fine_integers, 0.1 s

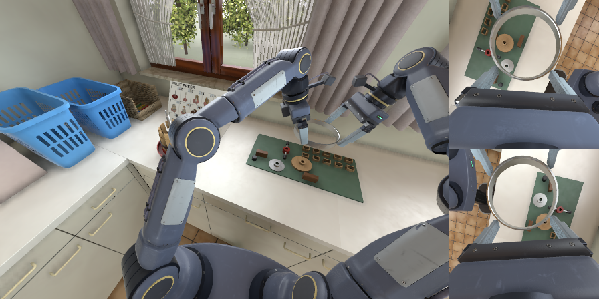R 521 -280 335, -4 40 -91, 100 9 0, 110. L 511 -162 334, 3 -41 -91, -100 -9 0, 110. Base. Head 11 46. Camera 54 16 664, 68 13 -72, 19 -98 0
52109,-28018,33483,-18972,-20661,-4013,11000,51076,-16243,33381,20827,-19033,4426,11000,0,0,0,1932,8037

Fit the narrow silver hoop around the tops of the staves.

51950,-27819,33504,-18760,-20673,-4158,11000,50967,-16924,33424,20768,-18954,4538,11000,-504,4430,1050,1925,8038
